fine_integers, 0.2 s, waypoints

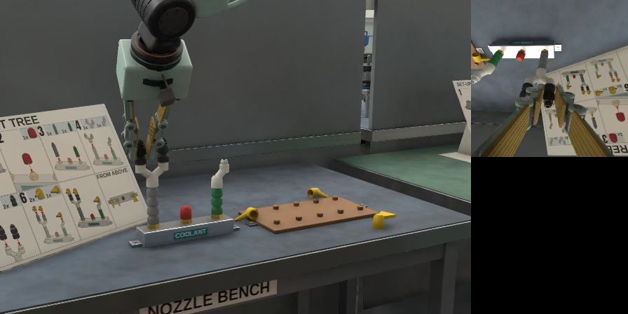R 480 1020 1014, 59 -9 -80, 16 99 1, 24. Base. Camera -731 1467 1263, 86 -47 -21, -48 -88 1
47958,101958,101410,2110,24949,-570,2383,0,0,0

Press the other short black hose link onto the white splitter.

47843,102007,101777,2082,24886,-610,3521,0,10,-2
